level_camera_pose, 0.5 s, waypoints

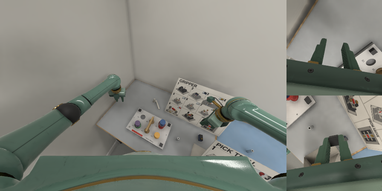R 346 525 207, -11 98 14, 79 0 62, 19. L -183 620 421, -1 100 0, 100 1 -1, 35. Base. Head 0 53. Camera 738, 0 80 60, 100 0 0
R586631302489598514579500562019 L454655355499600500600501499035 B500500500 E500500

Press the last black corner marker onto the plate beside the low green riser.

R542637287487598512571500571009 E501500
